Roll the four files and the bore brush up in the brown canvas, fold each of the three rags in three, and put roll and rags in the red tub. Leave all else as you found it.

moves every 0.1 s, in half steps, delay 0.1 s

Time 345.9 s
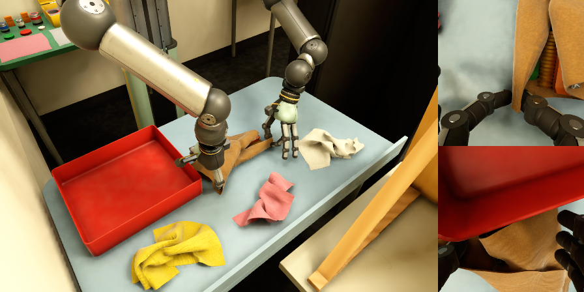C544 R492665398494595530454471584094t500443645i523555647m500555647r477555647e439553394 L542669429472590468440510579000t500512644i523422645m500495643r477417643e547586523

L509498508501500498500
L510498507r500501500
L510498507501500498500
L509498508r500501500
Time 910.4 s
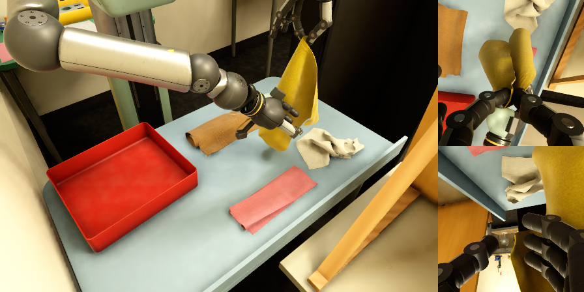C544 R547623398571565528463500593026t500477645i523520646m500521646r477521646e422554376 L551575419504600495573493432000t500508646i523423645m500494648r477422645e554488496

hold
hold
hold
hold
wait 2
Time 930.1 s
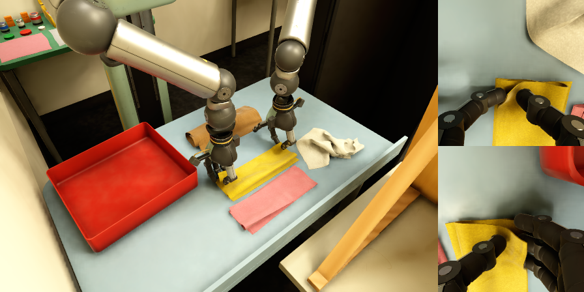C544 R502668393502600497440503580011t500485645i523513646m500514646r477514647e441551385 L548668428508600502559497420012t500516644i523402632m500486646r477401632e561549481

R488498514503500502500 L488498514504500505500
R486498517503500502500 L487498516504500505500
R487496516 L489496517505498503500
R490494515 L491492513
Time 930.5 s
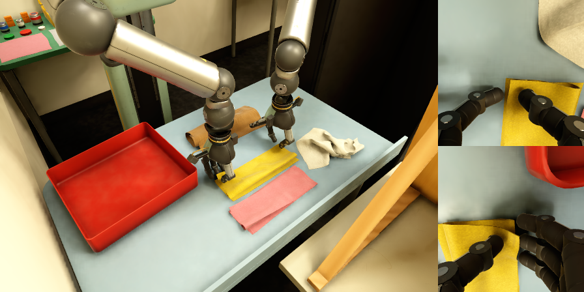C544 R500668396500600500440500580014t500483645i523515646m500515646r477515647e441551385 L546668430505600505559501420015t500517645i523398629m500485646r477397629e561549481

R492488512 L492488509502500501500
R494482508 L494484508
R501472506 L500474507
R507458504501500496500 L507462504497500501500
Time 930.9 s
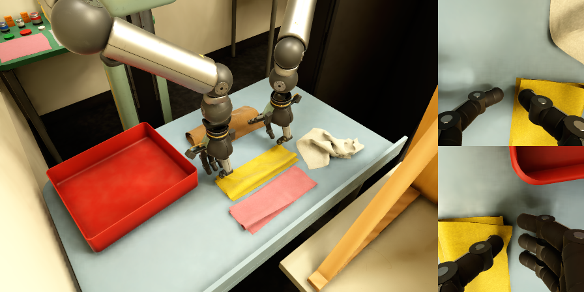C544 R499666398500600500440500580014t500483645i523515646m500515646r477515647e440550384 L545666432504600507560503420015t500517645i523398629m500485646r477397629e562548482

R511444502503500492500 L509452504494500501500
R513438502503500492500e486458488 L514446504494500501500
R512446501500500493500 L511454505
R509460501500500493500 L508466503497500501500
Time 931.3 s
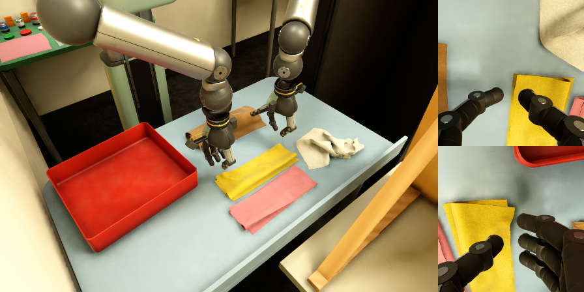C544 R501656399504600501440501580014t500483645i523515646m500515646r477515647e437543381 L547658433503600504560501420015t500517645i523398629m500485646r477397629e566542488

R502480501 L503484502
hold
hold
L497498501
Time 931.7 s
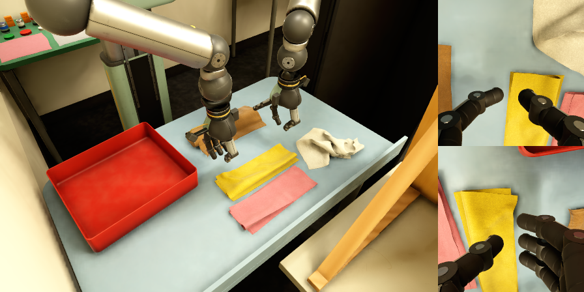C544 R503649399508600501440504580014t500483645i523515646m500515646r477515647e436539380 L549652433503600502560500420015t500517645i523398629m500485646r477397629e567539490

L501498503t500503500m500498500
L511498509t500504500m500496500
L526500515
L546504525
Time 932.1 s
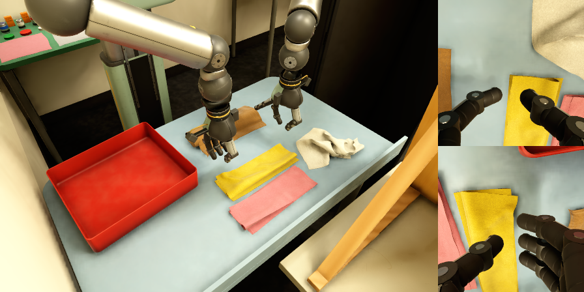C544 R502650399508600501440503580014t500483645i523515646m500515646r477515647e436539380 L551652434503600502560500420019t500519645i523398629m500482646r477397629e567539491

L560506533502500501500
L566508534e511496524
L566510531502500501500
L561514528
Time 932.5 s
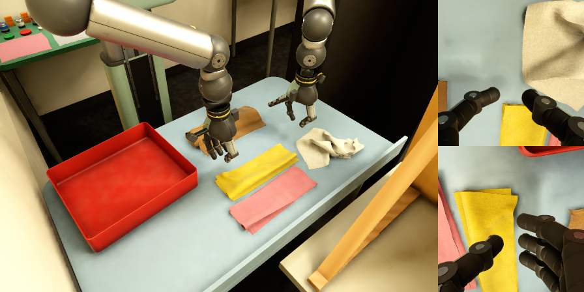C544 R503650399508600501440503580014t500483645i523515646m500515646r477515647e435540380 L564654441502600503560502420022t500521645i523398629m500481646r477397629e570538497

L557520526
L555528522502500501500
L552530520
L539526517
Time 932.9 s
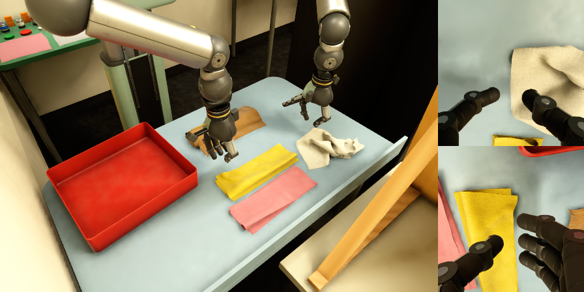C544 R503649399508600501440504580014t500483645i523515646m500515646r477515647e435540380 L576659446501600504560503420023t500521645i523398629m500481646r477397629e571540501

L527518510
R497498501 L513508506
hold
hold
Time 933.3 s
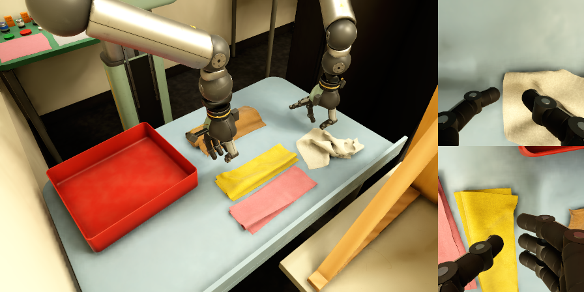C544 R503650399508600501440503580014t500483645i523515646m500515646r477515647e435540380 L583664448500600505560503420023t500521645i523398629m500481646r477397629e571543502

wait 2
L498504503
L498512503498500499500
L499518504498500496500
L499518504496500495500
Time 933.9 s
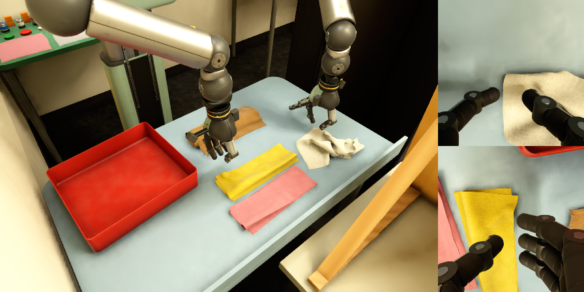C544 R503650399508600501440503580014t500483645i523515646m500515646r477515647e435540380 L583665448501600504560503420023t500521645i523398629m500481646r477397629e571544502

L498518503
L496516502498500499500
L497514501498500499500
L497510501
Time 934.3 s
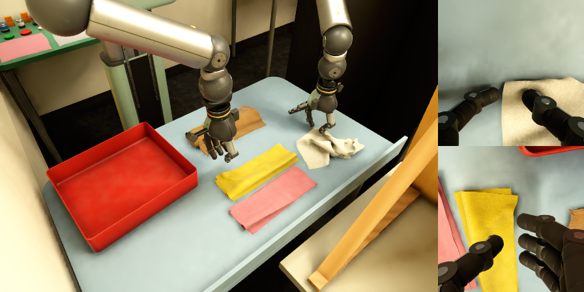C544 R503650399508600501440503580014t500483645i523515646m500515646r477515647e435540380 L583669449503600502560500420023t500521645i523398629m500481646r477397629e571547502

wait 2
Lt500501501
Lt500500501m500501500
Lt500497501m500504500
Lt500496500
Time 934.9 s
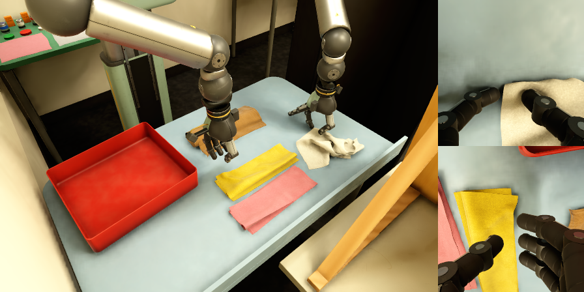C544 R503650399508600501440503580014t500483645i523515646m500515646r477515647e436540380 L583670449503600501560499420022t500520644i523398629m500481646r477397629e571547502

Lt500496500m500504500
Lt500495500m500505500
hold
Lt500496500m500505500
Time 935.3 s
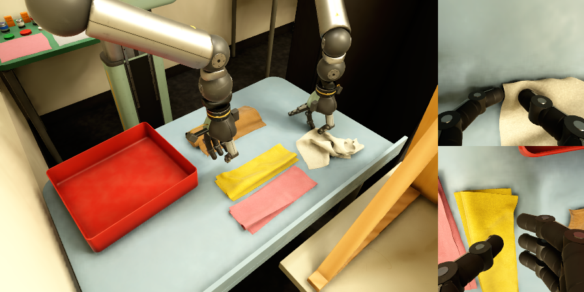C544 R503650399508600501440503580014t500483645i523515646m500515646r477515647e435540380 L583670448504600501560499420013t500516645i523398629m500485646r477397629e571547502

Lt500496500m500505500
Lt500496500m500505500
Lt500496501m500505500
Lt500496501m500506500
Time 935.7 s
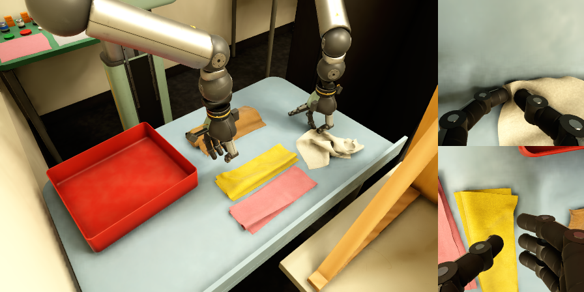C544 R503650399508600501440503580014t500483645i523515646m500515646r477515647e436540380 L583670449503600501560499420004t500512644i523398629m500490647r477397629e571547502

Lt500501500m500507499
Lm500508499
Lt500496499m500508497
Lt500491497i500504503m500512494r500502502
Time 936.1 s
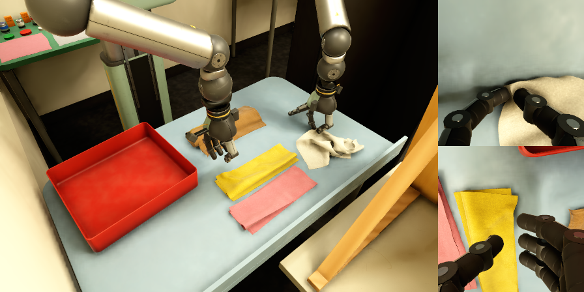C544 R503649399508600501440504580014t500483645i523515646m500515646r477515647e436540380 L583670449503600501560499420003t500512645i523398629m500492648r477397629e571547502

Lt500487495i500506505m500516491r500506505
Li500506505m500517491r500507506
Li500506505r500507505
Li500506505r500506505
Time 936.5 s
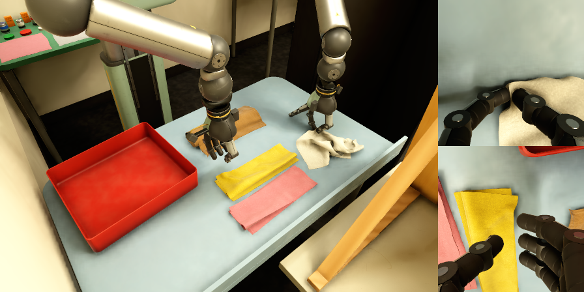C544 R503650399508600501440503580014t500483645i523515646m500515646r477515647e436540380 L583670449503600501560499420000t500510644i523402633m500493647r477402633e571547502

Li500507505r500507505
Li500507504r500507504
Li500506504r500505504
Li500506504r500505503
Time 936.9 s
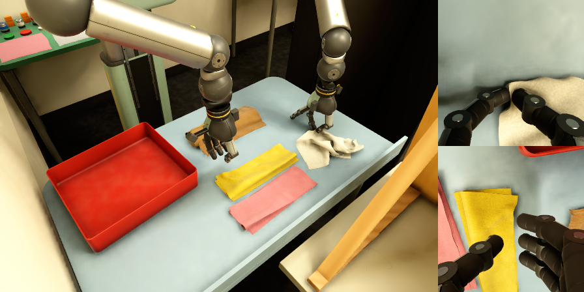C544 R503650399508600501440503580014t500483645i523515646m500515646r477515647e435540380 L583670449503600501560499420000t500510644i523411639m500493647r477410639e571547502

Rt500498500i500502500m500502500r500503500 L498500503500500500500i500507504r500506503
Rt500494500i500506500m500506500r500506500 L498494499i500503502r500503502
R499496502t500494500i500507500m500506500r500507500 L499486497r500503501
Ri500505500r500505500 L501472491498500499500i500501500r500503501
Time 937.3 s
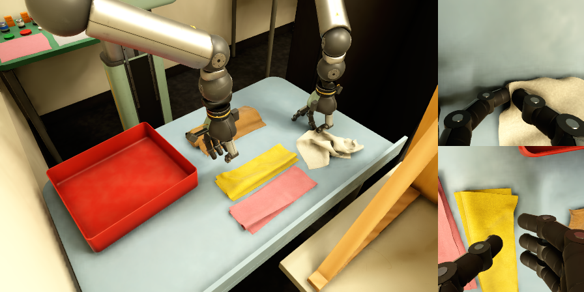C544 R503650399508600501440503580018t500481645i523517646m500517646r477517647e435540380 L583670449503600501560499420000t500510645i523417643m500493647r477416643e571547502

R500494500501500498500 L501460488497500498500i500499499r500502501
R500494500 L500454486i500500499r500503501
R500492500502500497500 L500452486498500499500i500502501r500503501
R500492500502502497500 L499450487499500497500i500504502
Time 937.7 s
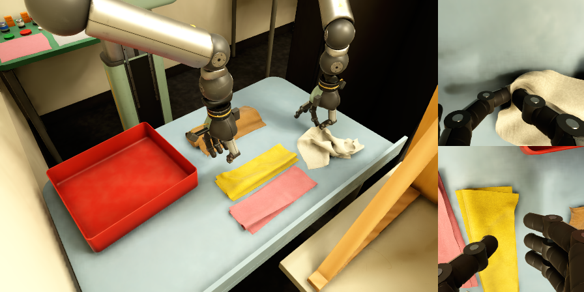C544 R503649399508600502441503580026t500477645i523522646m500521646r477522647e435539380 L584663446504600500560497420000t500510645i523417643m500493647r477419644e571543504

R503490499502502497500 L499448487499500497500i500504502r500502501e499472497
R504486501503500495500 L497442483
R506484499504502491500 L497438483499500497500
R506482499504502491500 L494434484i500502501
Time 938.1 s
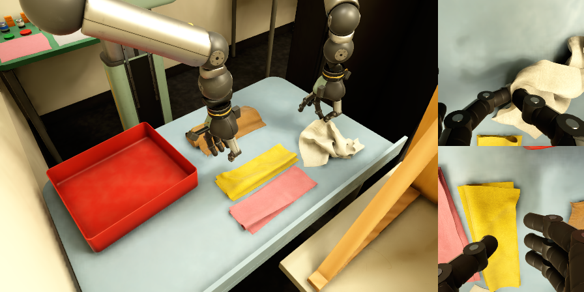C544 R504647399511599504441503581027t500477645i523522646m500521646r477522647e434539379 L584652443506600499560496420000t500510645i523421645m500493647r477422645e572537504

R506482502504502491500 L494428484499500497500
R509480501505504489500 L494426484e496460492
R509480501507504490500 L493428486499500497500
R507480500507502490500 L490428486
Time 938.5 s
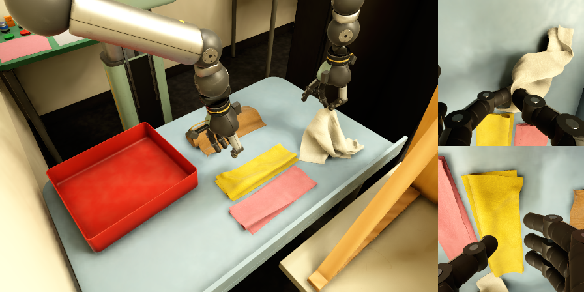C544 R507643399518598507443505582027t500477645i523522646m500521646r477522647e429538377 L584637439507600498560494420000t500510645i523422645m500493647r477423645e572529505

R507480500505502489500 L489432491
R509480501505502489500 L490432493
R508480503506502492500 L489434495
R508482503506502492500 L488434497
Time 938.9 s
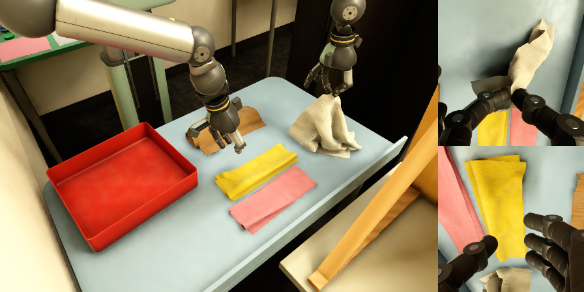C544 R509639399525596510445506583027t500477645i523522646m500521646r477522647e425538375 L582624437509600498559493420000t500510645i523422646m500493647r477423645e571522506

R506482502507502490500 L491434496
R508480503507502490500 L489434495e489458498
R507480504507502490500 L486436496e484448492
R507480504508502491500 L486432496e484452495
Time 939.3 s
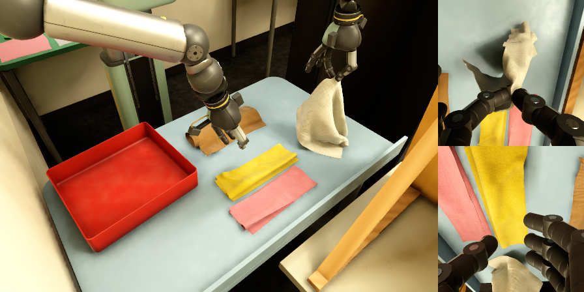C544 R511635399532594514447506584027t500477645i523522646m500521646r477522647e421538374 L581610435508600498560493420000t500510645i523422646m500493647r477423645e570514508

R509480504508502491500 L485432497e486462496
R511480502507502490500 L483434496e483456493
R509482504507502490500 L482436495e479454491
R513482506508502488500 L471430493e474448492
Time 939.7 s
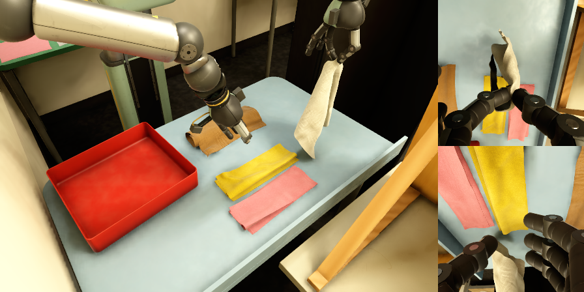C544 R514631400539590519448504586027t500477645i523522646m500521646r477522647e417538373 L578594434508600498559493420000t500510645i523422646m500493647r477423645e567504508

R513482506508504488500 L462424492499500502500e471446493
R513480506508504488500 L455432492e471450493
R511484505508502488500 L452448492499500502500e472456491
R509490504507502490500 L458468491498500503500e479470488
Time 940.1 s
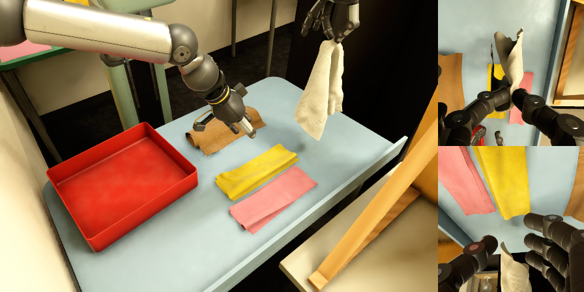C544 R518627401547586523451504587027t500477645i523522646m500521646r477522647e414540372 L571579432508600497559493420000t500510645i523422646m500493647r477423645e561493508

R508492503504500493500 L462486489
R508494503503500495500 L465494491
R508496503503500495500 L465496491498500503500
R505496503503500495500 L469496492
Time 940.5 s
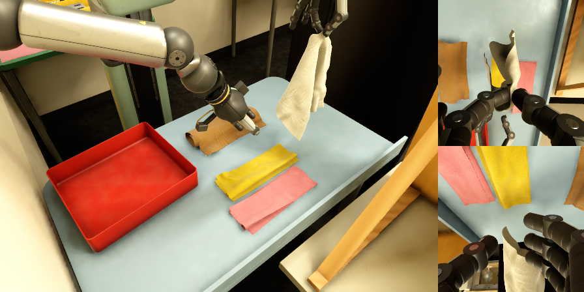C544 R520625402551582526451503587027t500477645i523522646m500521646r477522647e412541371 L562575430507600496560493420000t500510645i523422646m500493647r477423645e558488506

R503496502 L473496494498500503500
R501498503502500497500 L479496496
R501498503 L485498497
hold
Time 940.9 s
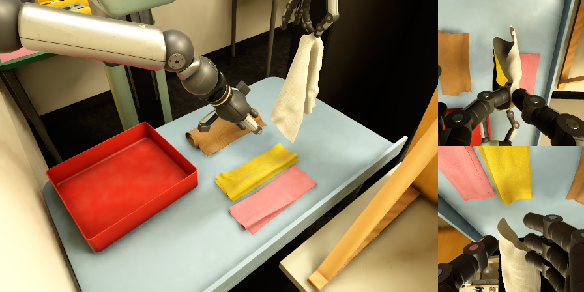C544 R521625402554580528452502587027t500477645i523522646m500521646r477522647e412543371 L557575428504600495560493420000t500510645i523422646m500493647r477423645e558488506

hold
hold
hold
hold
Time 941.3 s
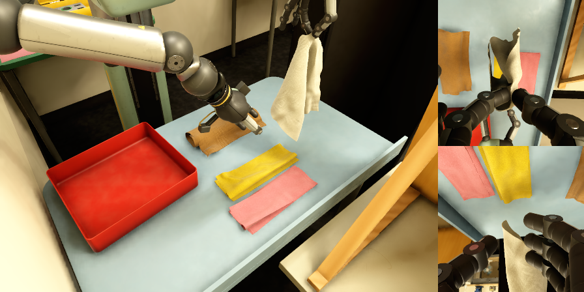C544 R521625402554579528452502587027t500477645i523522646m500521646r477522647e411543371 L556575428504600495560493420000t500510645i523422646m500493647r477423645e558488505

hold
hold
hold
hold
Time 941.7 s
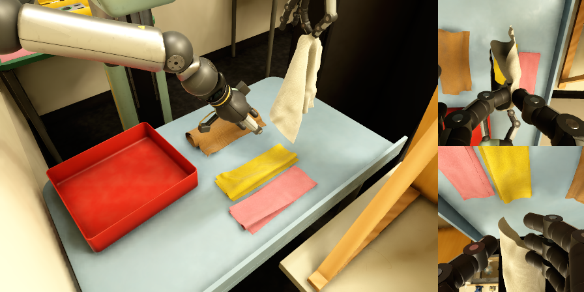C544 R521625402554579528451502587027t500477645i523522646m500521646r477522647e411543371 L556575428504600495560493420000t500510645i523422646m500493647r477423645e558488505

hold
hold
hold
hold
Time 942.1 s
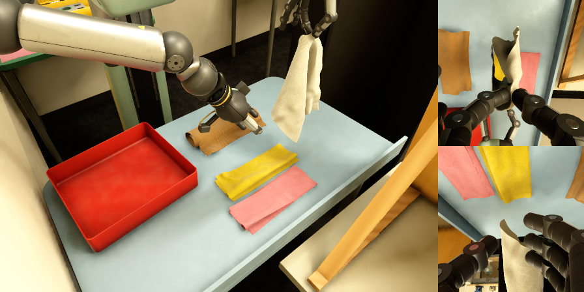C544 R521625402554579528452502587027t500477645i523522646m500521646r477522647e411543371 L556575428504600494560493420000t500510645i523422646m500493647r477423645e558488505

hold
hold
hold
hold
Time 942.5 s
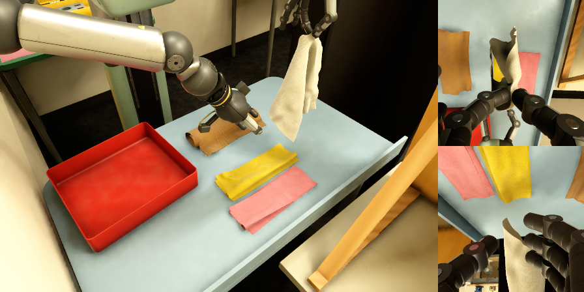C544 R521625402554579528452502587027t500477645i523522646m500521646r477522647e411543371 L556575428504600495560493420000t500510645i523422646m500493647r477423645e558488505

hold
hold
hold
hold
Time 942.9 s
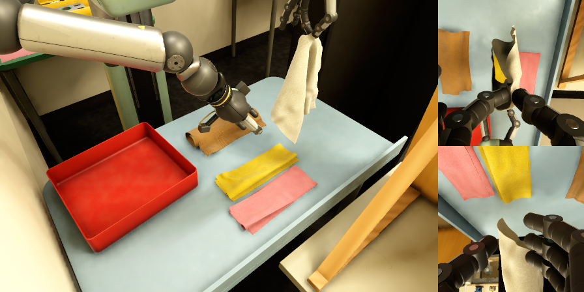C544 R521625402554579528452502587027t500477645i523522646m500521646r477522647e411543371 L556575428504600494560493420000t500510645i523422646m500493647r477423645e558488505

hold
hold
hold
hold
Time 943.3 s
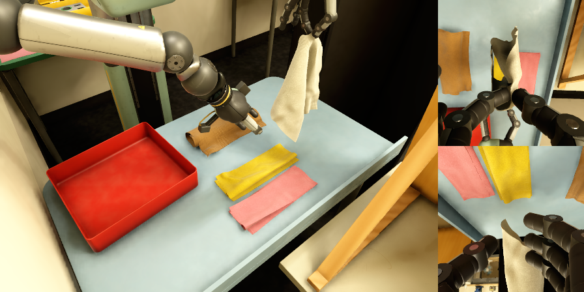C544 R521625402554579528452502587027t500477645i523522646m500521646r477522647e411543371 L556575428504600495560493420000t500510645i523422646m500493647r477423645e558488505

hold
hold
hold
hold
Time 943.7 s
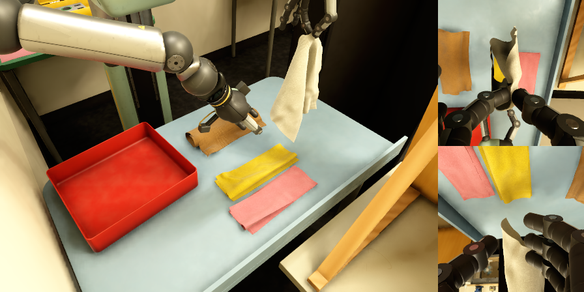C544 R521625402554579528451502587027t500477645i523522646m500521646r477522647e411543371 L556575428504600495560493420000t500510645i523422646m500493647r477423645e558488505

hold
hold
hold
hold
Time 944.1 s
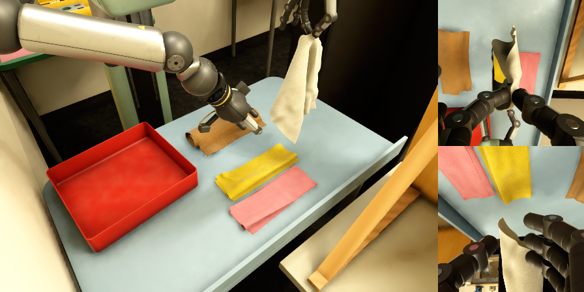C544 R521625402554579528451502587027t500477645i523522646m500521646r477522647e411543371 L556575428504600495560493420000t500510645i523422646m500493647r477423645e558488505

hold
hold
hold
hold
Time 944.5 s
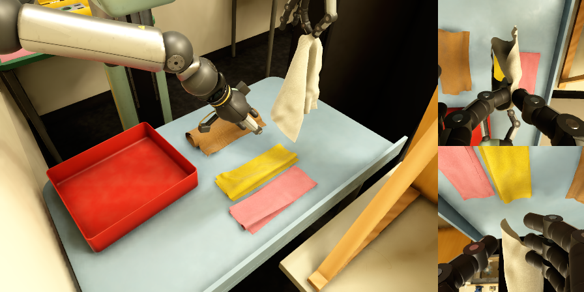C544 R521625402554579528451502587027t500477645i523522646m500521646r477522647e411543371 L556575428504600495560493420000t500510645i523422646m500493647r477423645e558488505

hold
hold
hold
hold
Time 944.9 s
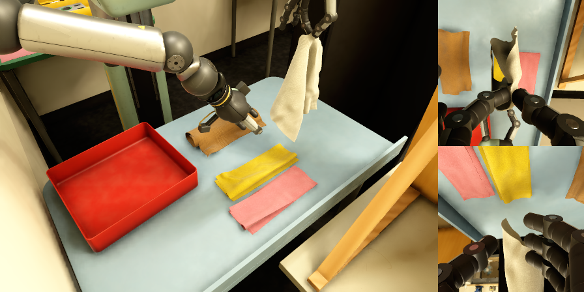C544 R521625402554579528451502587027t500477645i523522646m500521646r477522647e411543371 L556575428504600495560493420000t500510645i523422646m500493647r477423645e558488505

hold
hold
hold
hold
